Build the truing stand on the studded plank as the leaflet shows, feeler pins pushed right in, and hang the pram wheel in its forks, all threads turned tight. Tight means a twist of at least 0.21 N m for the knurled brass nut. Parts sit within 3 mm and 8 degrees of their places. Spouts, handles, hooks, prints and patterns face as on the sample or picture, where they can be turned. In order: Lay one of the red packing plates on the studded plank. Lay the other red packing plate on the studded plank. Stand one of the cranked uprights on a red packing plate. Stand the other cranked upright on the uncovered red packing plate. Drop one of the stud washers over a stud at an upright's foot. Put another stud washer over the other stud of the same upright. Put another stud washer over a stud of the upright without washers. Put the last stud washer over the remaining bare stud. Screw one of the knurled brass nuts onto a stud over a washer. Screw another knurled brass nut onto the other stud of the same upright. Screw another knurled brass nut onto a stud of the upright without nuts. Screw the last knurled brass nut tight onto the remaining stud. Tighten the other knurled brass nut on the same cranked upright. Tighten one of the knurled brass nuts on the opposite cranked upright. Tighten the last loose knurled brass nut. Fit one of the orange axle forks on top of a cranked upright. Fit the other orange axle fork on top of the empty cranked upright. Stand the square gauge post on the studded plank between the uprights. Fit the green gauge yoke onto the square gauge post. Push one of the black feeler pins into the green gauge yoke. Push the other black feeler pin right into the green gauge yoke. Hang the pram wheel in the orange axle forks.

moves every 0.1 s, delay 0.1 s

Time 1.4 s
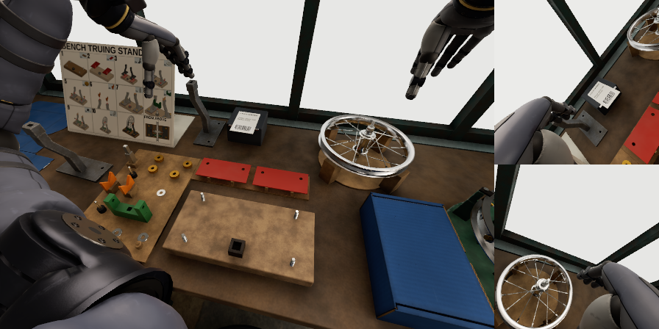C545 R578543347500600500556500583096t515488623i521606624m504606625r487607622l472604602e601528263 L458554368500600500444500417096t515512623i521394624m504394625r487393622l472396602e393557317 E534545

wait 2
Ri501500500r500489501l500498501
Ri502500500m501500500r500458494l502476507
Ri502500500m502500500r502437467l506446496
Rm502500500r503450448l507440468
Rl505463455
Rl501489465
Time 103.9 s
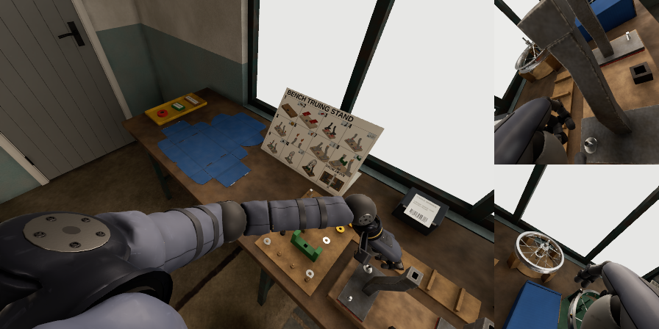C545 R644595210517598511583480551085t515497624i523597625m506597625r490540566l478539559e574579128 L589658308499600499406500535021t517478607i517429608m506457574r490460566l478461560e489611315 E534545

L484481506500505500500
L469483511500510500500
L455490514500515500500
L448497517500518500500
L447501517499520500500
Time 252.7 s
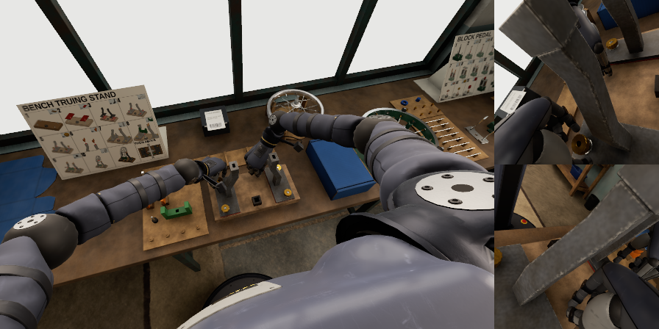C557 R512681358500600500429500430000t515540624i518552626m506544568r490542560l479540554e573592329 L475676348500600500450500414024t515480625i516427625m506456574r490460566l478461560e415594273 E473557

R499506501
R500508501
R501511501500500500500t500503499 L499500499
Rt500505498i500496498r500500501 L497500496
Rt501510497i501492497m500500499r500500499 L495500493
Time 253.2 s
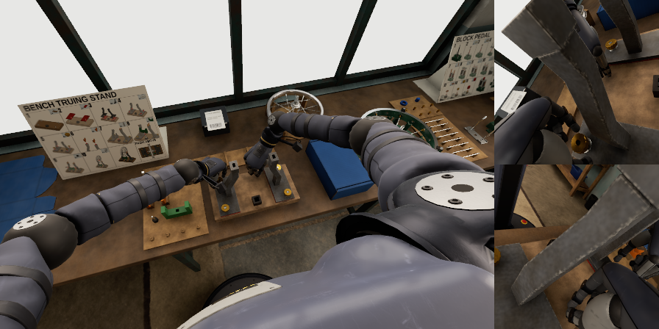C557 R512681359500600500429500429000t515539624i518550625m506544568r490542560l479540554e571593330 L475676349500600500450500414024t515480625i516427625m506456574r490460566l478461560e415594274 E473557

Rt501512496i501490496m500500497r500501498l500501498 L500500490
L505501488
R502511501m500500497r500501497l500501498 L503501486i500505500
Rt501512497i501490496m500501498l500501498 L497501486
L490502489i499505500
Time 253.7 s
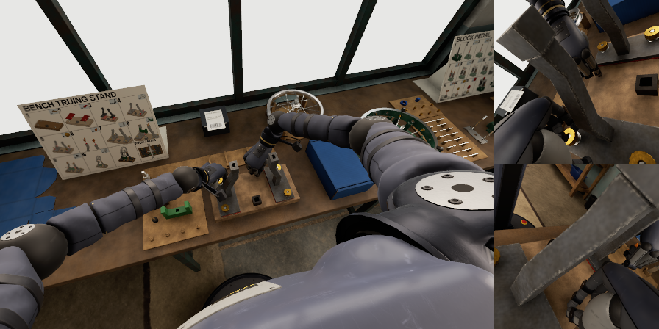C557 R511681359500600500429500429000t515540623i518550625m506544564r490543557l478541552e570593330 L476676342500600500450500414025t515480625i516425626m506456574r490460566l478461560e411596270 E473557

Rt501512497i500489496m500501499 L485502494i499504499e487496494
Rr499500499 L483501502
L484501509
L489501514i500499500
Rt501511496 L493501517i500497501
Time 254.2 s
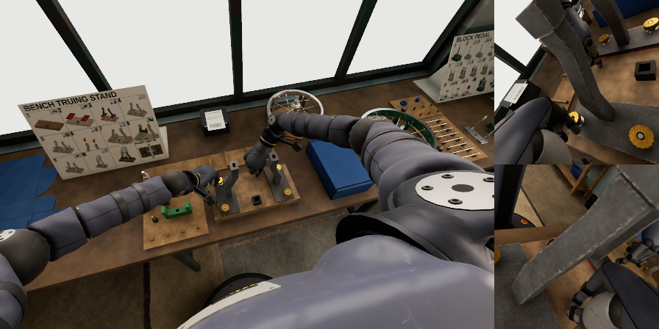C557 R512681359500600500429500429000t515541624i517551625m506545563r490543556l478542551e571593330 L469676340500600500450500414021t515480625i515432625m506456574r490460566l478461560e406595268 E473557

L501501518i499495501
L508502516i499494501
L515501512i499492501
L519501506i500491501
L521501497
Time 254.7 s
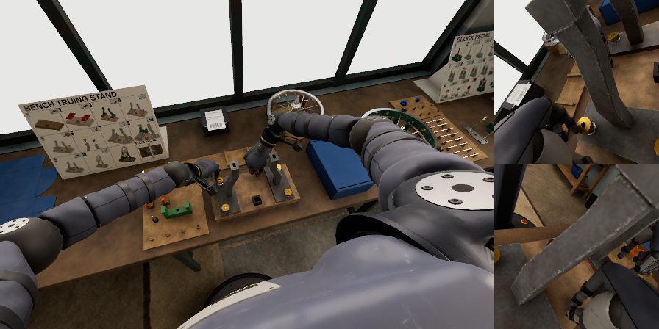C557 R512681359500600500429500429000t515541624i517550625m506545563r489543556l478542551e571593330 L470676347499600500450500413024t515480625i514427626m506456574r490460566l478461560e410593272 E473557

L518501490
L510501486i501503500
L501502485i501505500
L493502487i501506499
L487502491i501506499e486497493
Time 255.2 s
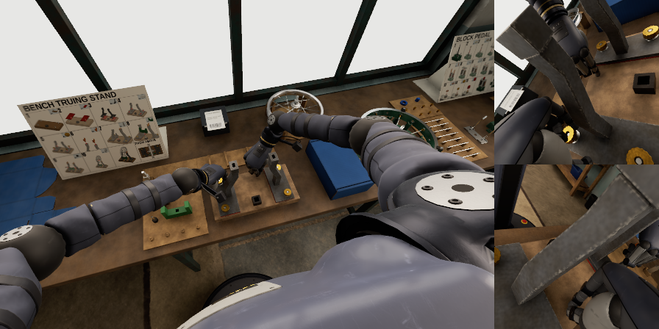C557 R511681359500600500429500429000t515541624i517550625m506545563r489543556l478542551e571593330 L475676341500600500450500414026t515480625i515422626m506456574r490460566l478461560e410596270 E473557

L483502499t500499500i500505499
L483501506
L485501512i499501500
L489501517i498498500
L497502519
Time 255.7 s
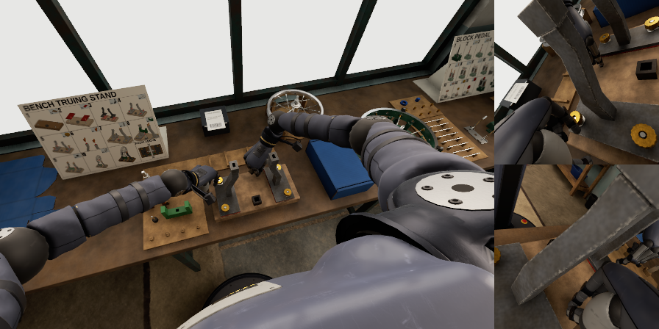C557 R512681359500600500429500429000t515541624i517550625m506545563r489543556l478542551e571593331 L468676341500600500450500414021t515480625i516432624m506456574r490460566l478461560e406594268 E473557

L505502519i498494501
L513501514i499494501
L518501508i499493501
L520501500i500494501
L520501493
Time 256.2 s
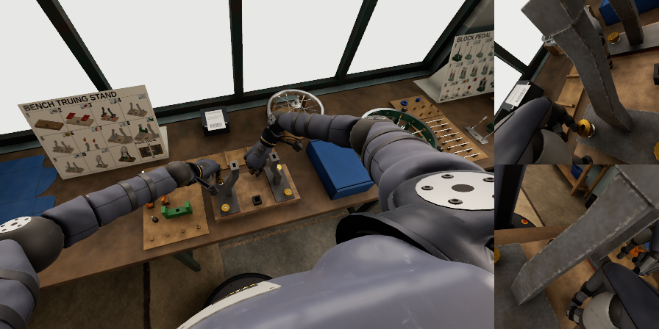C557 R512681359500600500429500429000t515541624i517550625m506545563r489543556l478542551e571593330 L471676347499600500450500413025t515479625i513423625m506456574r490460566l478461560e411593272 E473557

L514501488
L506502485i502506500
L496502486i501507500
L489502489i501507499
L485501496i500506499e487495495
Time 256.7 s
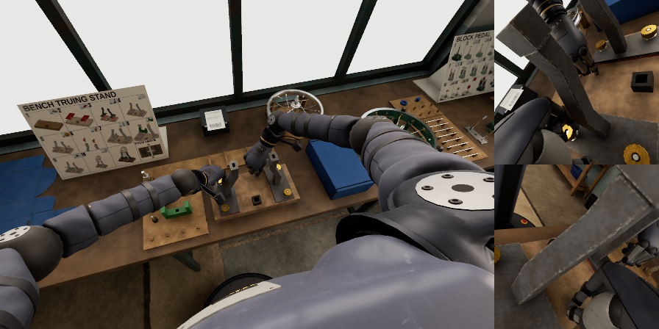C557 R511681359500600500429500429000t515541624i517550625m506545563r489543556l478542551e571593330 L475676340500600500450500414024t515479625i515424626m506456574r490460566l478461560e410596269 E473557

L482502502e490492499
L483501510
L487501516
L496501518i499498500
L502502518i499495501
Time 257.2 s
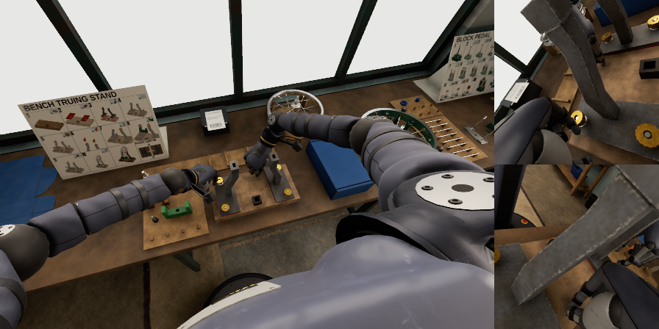C557 R512681359500600500429500429000t515541624i517550625m506545563r489543556l478542551e571593330 L468676342500600500450500414020t515480625i516433624m506456574r490460566l478461560e406593269 E473557

L509502515i499493501
L516502511i499491502
L520501504i499490501
L522501496i500492501
L517502489i501499500
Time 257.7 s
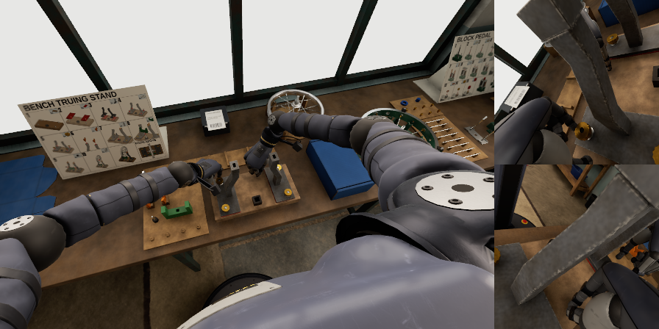C557 R512681359500600500429500429000t515541624i517550625m506545563r489543556l478542551e571593330 L473676347500600500450500413026t515479625i513421626m506456574r490460566l478461560e412593273 E473557

L509501485i502504500
L499501486i501505500
L492502488i501506499
L486502494i500505499
L482502499i500506499
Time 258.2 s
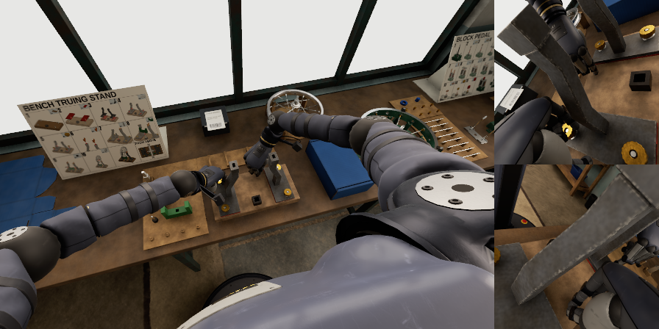C557 R511681359500600500429500429000t515541624i517550625m506545563r489543556l478542551e571593330 L474676339500600500450500414024t515479625i516424626m506456574r490460566l478461560e409596269 E473557

L481502507
L483502514i498502500e497490506
L492501518i499499500
L500501519
L508502516i499496501
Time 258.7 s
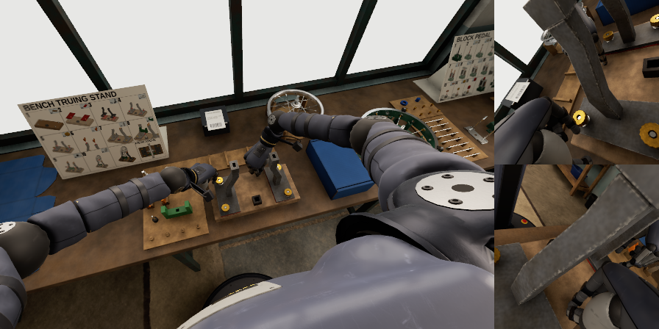C557 R512681359500600500429500429000t515541624i517550625m506545563r489543556l478542551e571593330 L468676343500600500450500414020t515479625i515432624m506456574r490460566l478461560e407592270 E473557

L514502512i499493501
L518501506i499492502
L521501499i500493501
L520502491
L513502486i502503500
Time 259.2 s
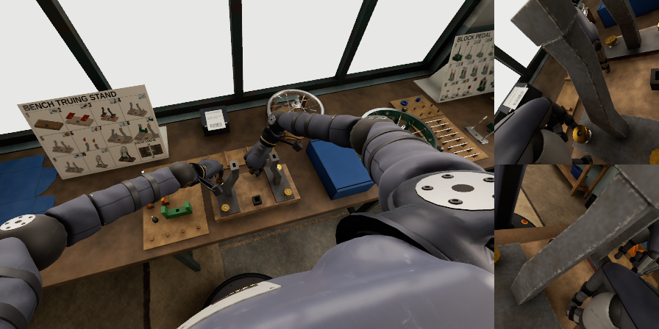C557 R512681359500600500429500429000t515541624i517550625m506545563r489543556l478542551e571593330 L474676346500600500450500413026t515479625i513421626m506456574r490460566l478461560e412593273 E473557

L502502485i502505500
L494502486i501506499
L488502491i500505499
L484502497i500505499
L483501505
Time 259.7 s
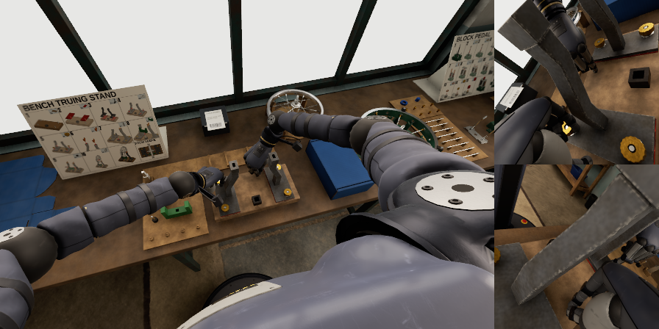C557 R511681359500600500429500429000t515541624i517550625m506545563r489543556l478542551e571593330 L473676339500600500450500414023t515479625i516427625m506456574r490460566l478461560e408595269 E473557

L484501511i499501500e496490505
L489501516i498499500
L496501519i498497500
L504501518i499495501
L511502514i499494501
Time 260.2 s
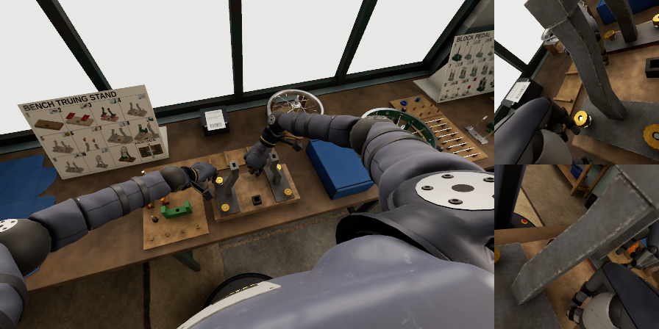C557 R512681359500600500429500429000t515541624i517550625m506545563r489543556l478542551e571593330 L467676344500600500450500413020t515479625i515432624m506456574r490460566l478461560e407592271 E473557

L517502508i499493501
L520502504i500493501
L519501504
L513500507
L505499508i501503500
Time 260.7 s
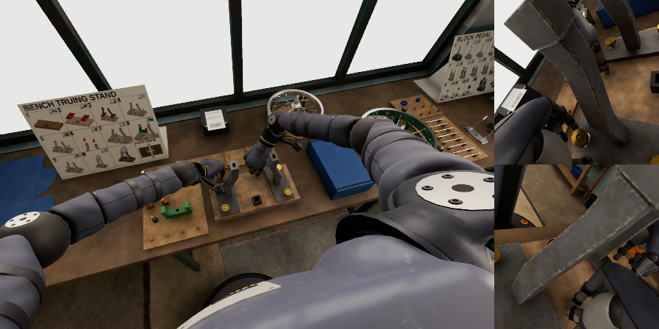C557 R511681359500600500429500429000t515541624i517550625m506545563r489543556l478542551e571593330 L474676348500600500450500413025t515479625i514423626m506456574r490460566l478461560e413592274 E473557

L501500505
Li500503500
hold
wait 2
L500503502
L500504503
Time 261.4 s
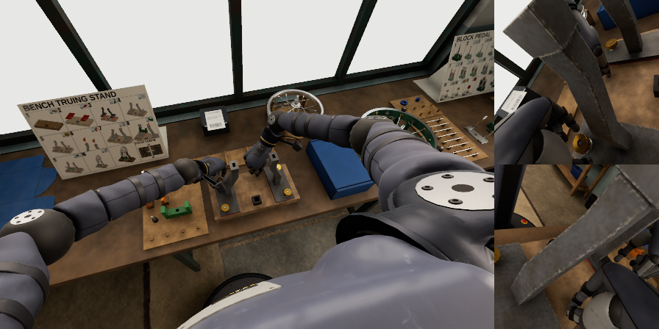C557 R512681359500600500429500429000t515541624i517550625m506545563r489543556l478542551e571593330 L475676349500600500450500414023t515479625i515426626m506456574r490460566l478461560e415592275 E473557

hold
L500502503
hold
hold
R501510501 L497501498
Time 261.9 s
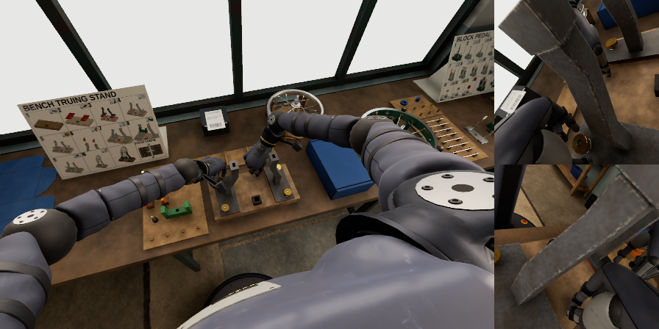C557 R512681359500600500429500429000t515541624i517550625m506545563r489543556l478542551e571593330 L475676349500600500450500414023t515479625i515426626m506456574r490460566l478461560e416592275 E473557

L495502493
L499502490499500499500
L505501489
L504502487i501503499
L499502486i501505499
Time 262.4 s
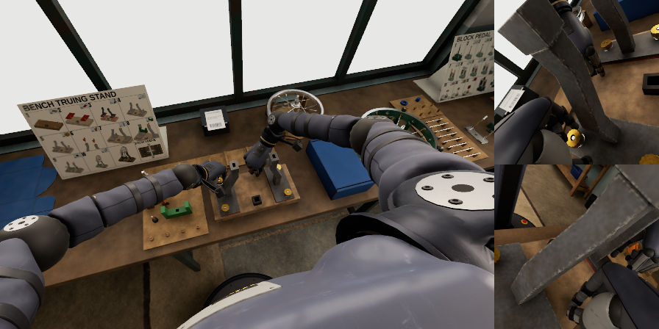C557 R512681359500600500429500429000t515541624i517550625m506545563r489543556l478542551e571593330 L476676344501600500450500414025t515479625i514422626m506456574r490460566l478461560e413594273 E473557

L492502488i501506499e488499493
L486502493i500505499
L482502499
L481502505
L484502512i498499500
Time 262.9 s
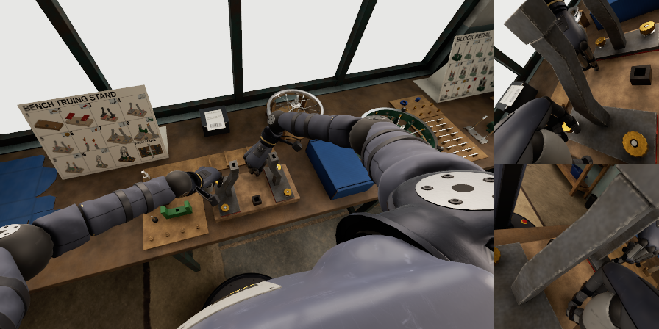C557 R511681359500600500429500429000t515541624i517550625m506545563r489543556l478542551e571593330 L471677339501600500449500414021t515479625i516431624m506456574r490460566l478461560e407594269 E473557

L488502517
L495502519i498495501
L503502518i498493502
L510501515i499492502
L515501510i499492501
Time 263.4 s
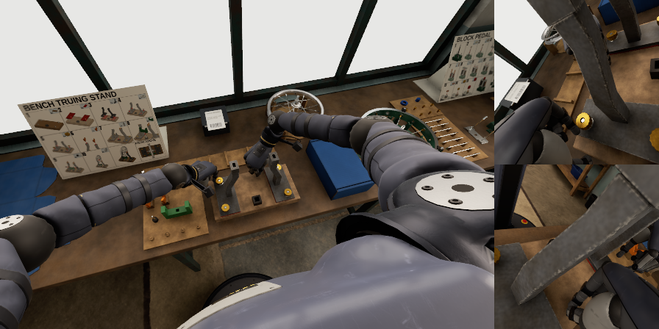C557 R512681359500600500429500429000t515541624i517550625m506545563r489543556l478542551e571593330 L468677346500600500450500413021t515479625i514430625m506456574r490460566l478461560e409591272 E473557

R501509501 L518501504i500494500
L518501497
L514501491i501500500
L508501488i501502500
L500502487
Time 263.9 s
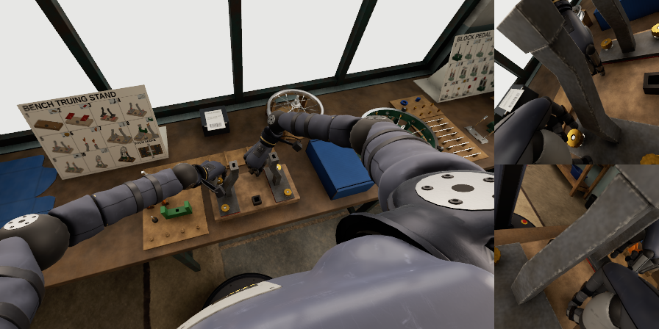C557 R511681359500600500429500429000t515541624i517551625m506545563r489543556l478542551e571593330 L475677344500600500450500414025t515479625i514422626m506456574r490460566l478461560e413593273 E473557

L494502488i501504500e489500493
L488502491i501506500
L484502496i500508499
L481502503i499508499
L480502510i499507499
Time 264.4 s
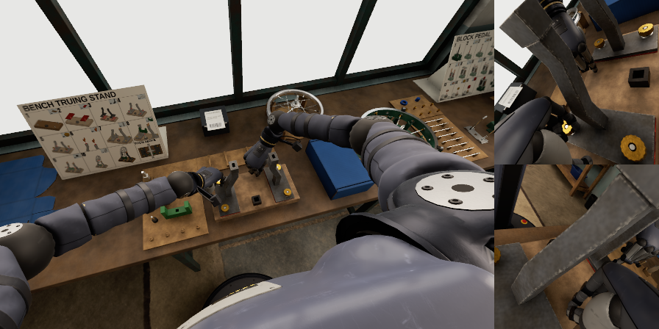C557 R511681359500600500429500429000t515541624i517551625m506545563r489543556l478542551e571593330 L472677339501600500449500414023t515479625i517426626m506456574r490460566l478461560e407594270 E473557

L484502516i498501500
L492502519i498497500
L501501519i498494501
L508501517i498492501
L514501512i498490501
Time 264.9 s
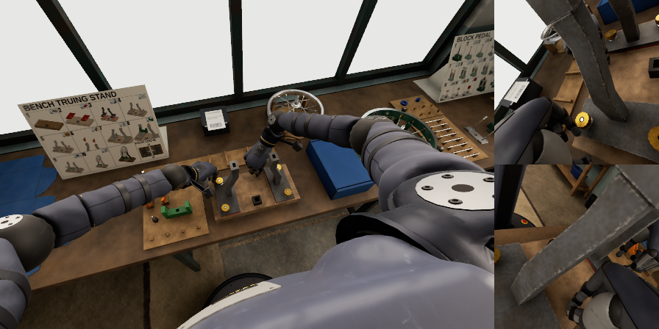C557 R512681359500600500429500429000t515541624i517550625m506545563r489543556l478542551e571593330 L468677346500600499450500414019t515479625i515434624m506456574r490460566l478461560e409591272 E473557

L517501506i499491501
L518501499i500494501
L516501493i500498500
L509501489i501501500
L503501487i501503500
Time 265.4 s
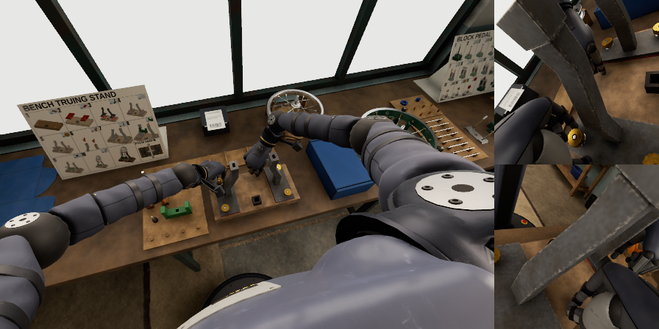C557 R511681359500600500429500429000t515541624i517551625m506545563r489543556l478542551e571593330 L475677345501600500450500414026t515479625i514421626m506456574r490460566l478461560e413593274 E473557

L496501488i501504500e489500493
L491502490i500506500
L485502495i500508499
L481502500i500508499
L479502508i499507499
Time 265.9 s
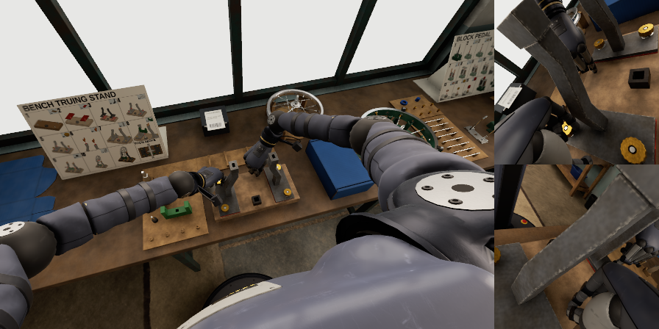C557 R511681359500600500429500429000t515541624i517551625m506545563r489543556l478542551e570593330 L473677339501600500449500414024t515479625i517425626m506456574r490460566l478461560e408593270 E473557

L481502515500499501500i498503499
L490501518i498498500
L498501519i498494501
R501506501 L506501517i498494501
R501501501 L511501514i498492501
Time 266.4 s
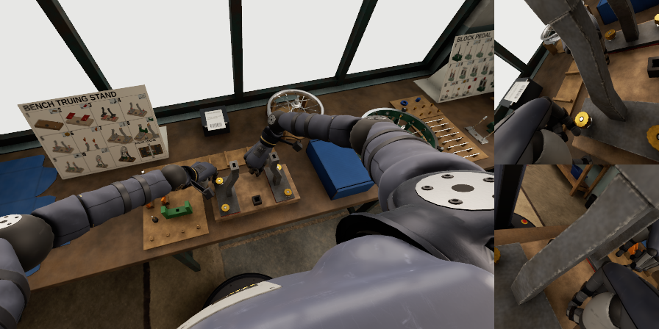C557 R512681359500600500429500429000t515541624i517550625m506545563r489543556l478542551e571593330 L468677345500600500450500414019t515479625i515434624m506456574r490460566l478461560e408590272 E473557

R501495501 L514501512i499493501
R501489501 L512500510i500496500
R500490499t502511497i502489496 L506500505i501499500
Rt502512496i502488495 Li501501500
hold
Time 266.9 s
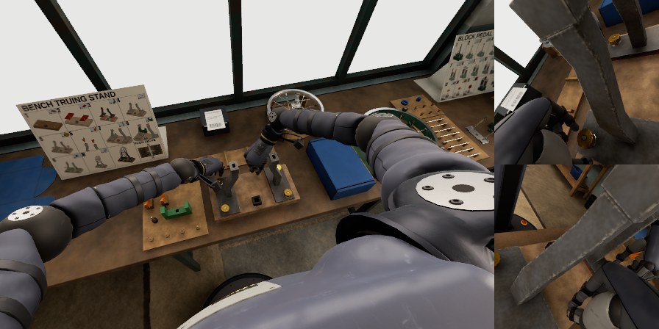C557 R512678358500600500429500429000t514541624i517550625m506545563r489543556l478542551e573591329 L472677349500600499450500414024t515479625i515425625m506456574r490460566l478461560e414590275 E473557

hold
Li500501500
R501500500
Rt501504499i501495499m500500499r500501499 L500499499
R501500500t501503499i501496499m500499502r500500501l501499501 L500499498
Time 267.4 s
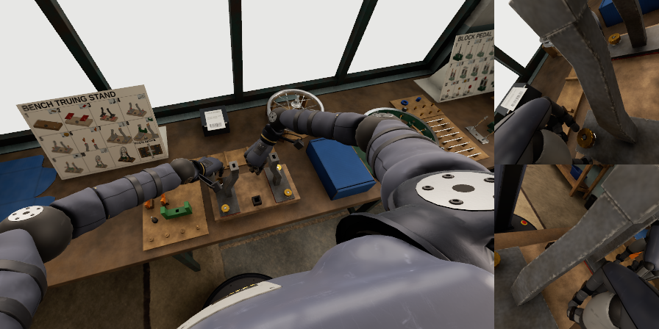C557 R512678358500600500429500429000t514541624i517551625m506545563r489543556l478542551e574591329 L472677349500600500449500414023t515479625i515426625m506456574r490460566l478461560e415591275 E473557

Ri501496499m500499503r500499503l501499502
R500500500m500499504l501499503
Rt501504498r500499503 L500500500
Rt501504498m500500502
Lt500501500i500499500m500500501
Ri501497499l500500501 Lt499507501i501492502m499499507
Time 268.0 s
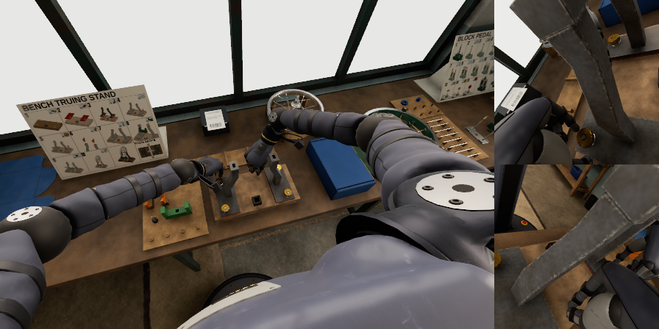C557 R512678358500600500429500429000t514540624i517551626m506544567r490541560l479541554e574591329 L473677349500600500449500414023t515479625i515426625m506456574r490460566l478461560e414591275 E473557

Rt501504499 Lt499518501i504480501m498489531
Lt500526500i504475499m499461547
Lt501525497i506481498m500447540
Rt501504498i500499499m500500501 Li505489498m502455518
Rr500500501l501499501 Li504494499m502475502
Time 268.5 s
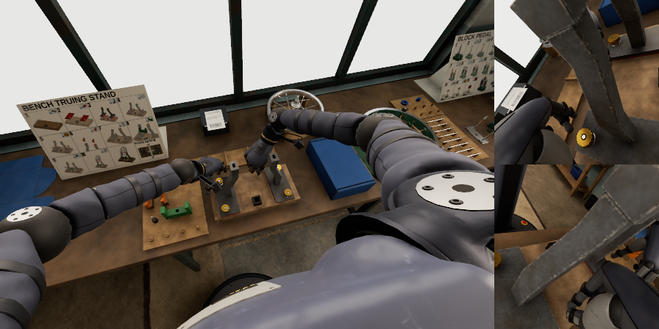C557 R512678358500600500429500429000t514539624i518550625m506544568r490541560l478541555e574591329 L472677349500600500450500414088t515508624i521399625m505413625r490460566l478461560e414591275 E473557

Rm500500502 Lm501487499
Rm500500501
Rt500505499
Rm500500499l500500499
Rr500500499
hold
Rt500504498i500501500
hold
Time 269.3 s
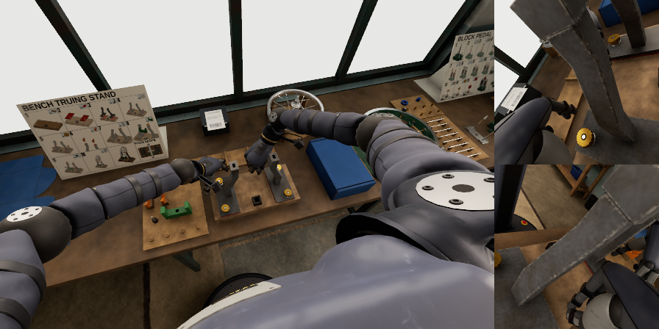C557 R512678358500600500429500429000t514538624i518549625m506544568r490541560l478540555e574591329 L472677349500600500450500414096t515512623i524394624m506394625r490460566l478461560e414591275 E473557

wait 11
Ri500502500
Rt500503499
R500499500 L500499500t500494501i500505501m500503500
R500490500500502500500e505492503 L502491500500498500500t500483501i500514501m500512500
R499477500500504501500 L505483500500496500500t499483501i500514500m500513500
R498464501500511502500 L506493499500494500500t499485501i500511500m500513501
R497456500500519503500 L507512498500494500500t500485500i500512500m500513500e509510499
R496454501500524503500 L505516498500495500500t500486500i500513500m500512500
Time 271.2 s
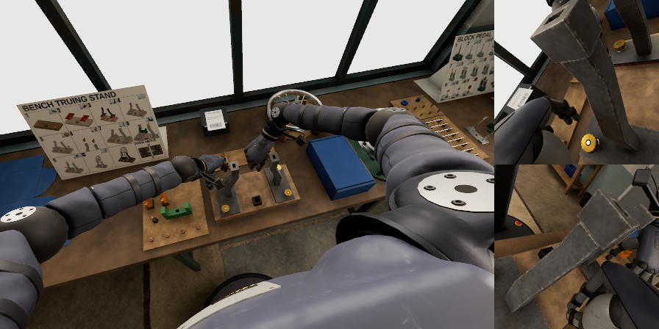C557 R512670358499600500424499435000t514537623i518549625m506544568r490541560l478540555e580587330 L474674349500600500454500411070t515494624i524410625m506408625r490460566l478461560e414591274 E473557

R496458501499525504500 Lt500487500i500512500m500512500
R496462501499525504500 L500501500t500497500i500511500m500512500
R496464500500526504500e527477491 Lt500498500i500505500m500505500
R496465500500526504500 Lt500498500i500504500m500505500
R497466500500525504500 Li500501500m500501500
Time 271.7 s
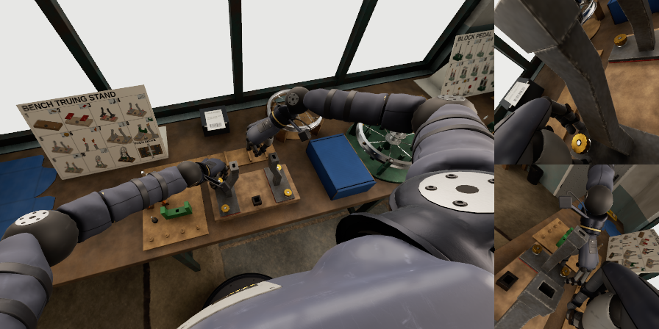C557 R509647359493600502403494475000t514537623i518549625m506544568r490541560l478540555e597575325 L475678348500600499458500409038t515480624i524428625m506426625r490460566l478461560e416593274 E473557

R497467500500525504500 Lt500499500i500501500m500502500
R497467501500526504500 Lt500498500i500502500m500502500
R496467500499526504500 Lt501494499i500504499m500504499r500500498l501500499
R495466500499526504500 Lt500499500i501500500m500501500r500499500l501500500
R495464500500525504500 Lt500501500i500498500r500500501
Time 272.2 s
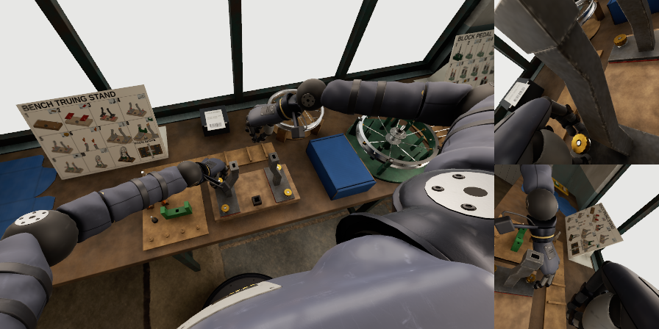C557 R508629360488599507403487521000t514537623i518549625m506544568r490541560l478540555e606565320 L475677348500600499458500409031t515476624i524431625m506429625r490460566l479461559e416593274 E473557

R496462500500526503500 Lr500500501
R496460501500526504500
R495457502500525504500
R495459501500521503500
R495466501500516502500
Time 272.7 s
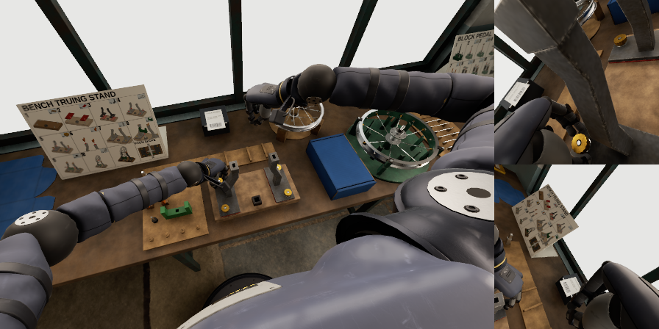C557 R505608360486598513424481562000t514537623i518549625m506544568r490541560l478540555e609561319 L475677348500600500458500409033t515477624i524429625m506429625r490460566l479461560e416593274 E473557

R497480500500509501500
R499492500
R500499500
hold
hold
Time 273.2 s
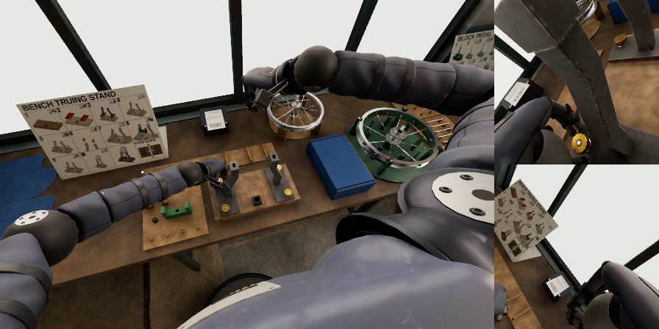C557 R504599360486598515435479573000t514537623i518549625m506544568r490541560l478540555e607561321 L475677348500600500458500409033t515477624i524429625m506429625r490460566l479461560e416593274 E473557

hold
hold
R499500499
hold
R499500500
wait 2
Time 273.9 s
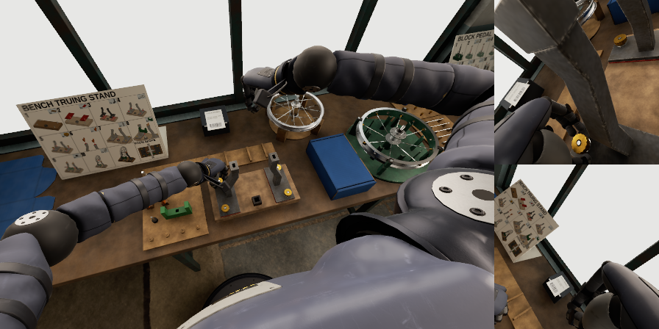C557 R504599360486598515434479573000t514537623i518549625m506544568r490541560l478540555e606561321 L475677348500600500458500409033t515477624i524429625m506429625r490460566l479461560e416593274 E473557

Lt500495500i500504500m500505500
L500499500500501500500
Lt500495500i500504500m500505500
Lt500501500i500504500m500505500
L500500500i500504500m500505500
L500500500500501500500i500505500m500505500
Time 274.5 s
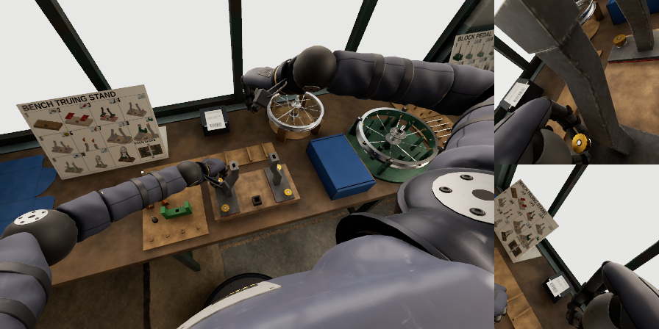C557 R504599360486598515434479573000t514537623i518549625m506544568r490541560l478540555e606561321 L475677348500600499457500410025t515474625i524434625m506435625r490460566l479461560e416593274 E473557

L500500499500507500500i500505500m500500499
L500501499500514501500i500503500m500499499
L500501499499518500500t501487497i499505498m500507497r500500499l500500499
L500500499499519500500t502475492i498512495m499514495r500500497l500500498
L499499500500520500500t503470489i498515494m499516493l500500497
